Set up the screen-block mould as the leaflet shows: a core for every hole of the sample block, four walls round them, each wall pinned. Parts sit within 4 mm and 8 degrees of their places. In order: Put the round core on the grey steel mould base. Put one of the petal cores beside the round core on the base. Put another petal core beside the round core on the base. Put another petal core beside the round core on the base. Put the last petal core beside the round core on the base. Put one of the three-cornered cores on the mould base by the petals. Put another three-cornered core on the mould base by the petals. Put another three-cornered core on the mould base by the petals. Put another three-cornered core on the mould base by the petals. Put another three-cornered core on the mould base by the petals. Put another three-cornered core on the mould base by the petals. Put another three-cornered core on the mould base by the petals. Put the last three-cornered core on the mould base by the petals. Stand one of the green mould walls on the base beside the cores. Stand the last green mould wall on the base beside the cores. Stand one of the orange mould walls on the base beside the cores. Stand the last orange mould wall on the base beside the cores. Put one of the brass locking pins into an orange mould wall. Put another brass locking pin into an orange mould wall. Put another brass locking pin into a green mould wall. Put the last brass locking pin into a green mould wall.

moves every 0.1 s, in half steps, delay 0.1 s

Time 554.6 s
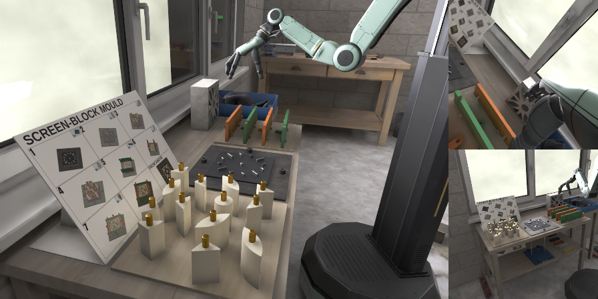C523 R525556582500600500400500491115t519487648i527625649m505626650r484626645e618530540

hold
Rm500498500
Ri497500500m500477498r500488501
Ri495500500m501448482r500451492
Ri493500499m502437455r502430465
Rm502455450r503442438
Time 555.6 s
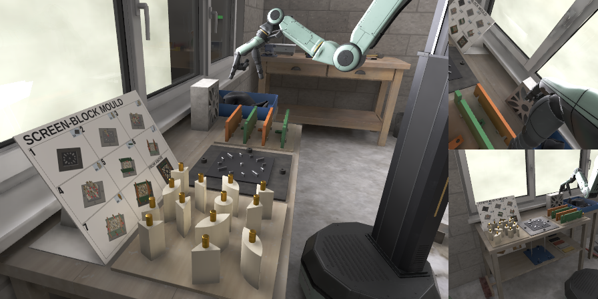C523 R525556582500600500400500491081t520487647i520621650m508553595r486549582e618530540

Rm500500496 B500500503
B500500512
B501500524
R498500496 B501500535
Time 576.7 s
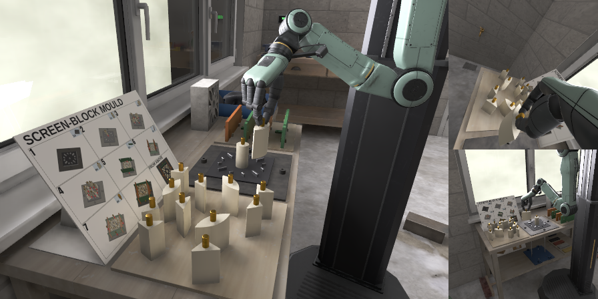C523 R526559439496600495425493434000t519543648i522569650m508554576r486551568e623539451

R518500618504544498500
R518502618504542498500
R519502616504538498500
R518504610504524498500
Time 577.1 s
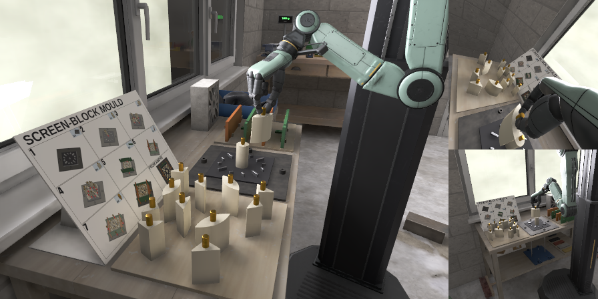C523 R530559465495600496408494461000t519543648i522569650m508554576r486551568e628538445

R515512600502512499500
R510524580
R509532557504502498500
R506530530
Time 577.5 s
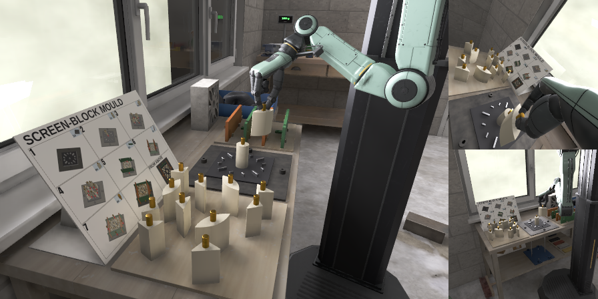C523 R533563485494600497405494469000t519543648i522569650m508554576r486551568e621539445

R502520510
R501510502
hold
hold
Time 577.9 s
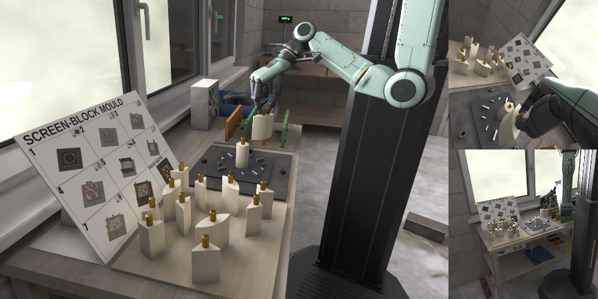C523 R534567487495600498405495470000t519543648i522569650m508554576r486551568e621539444

R500500500
R500508500
R500518500500502500500
R500536500499504498500
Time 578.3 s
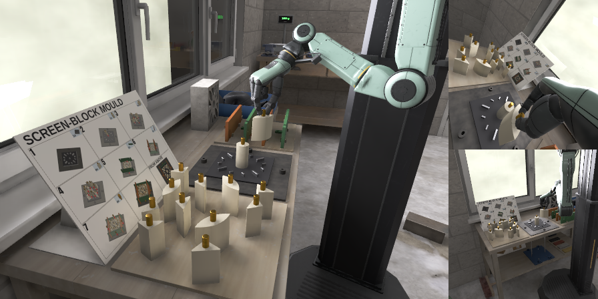C523 R533568487495600498405495470000t519543648i522569650m508554576r486551568e621539444

R500550500499504498500
R502556499500504500500
R502552499
R500540500
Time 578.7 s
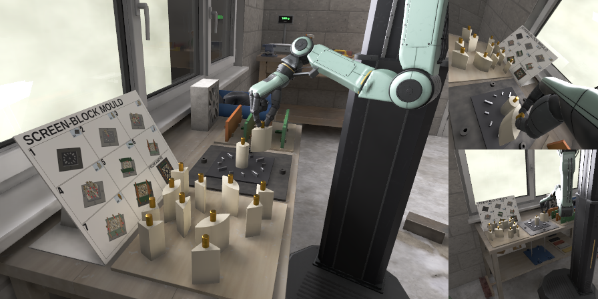C523 R534579487496600498404496473000t519543648i522569650m508554576r486551568e623539442

R500530500
R500524500
R500520500
R502514499
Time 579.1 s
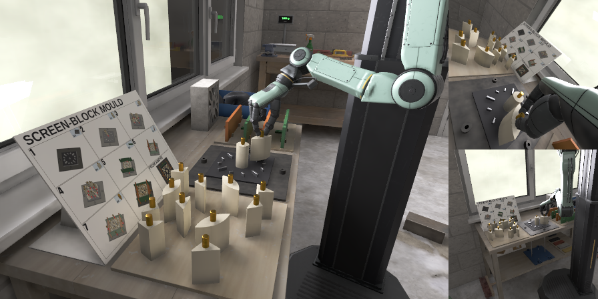C523 R533586487496600498404495473000t519543648i522569650m508554576r486551568e624538441

R502512499
R500506500
hold
hold
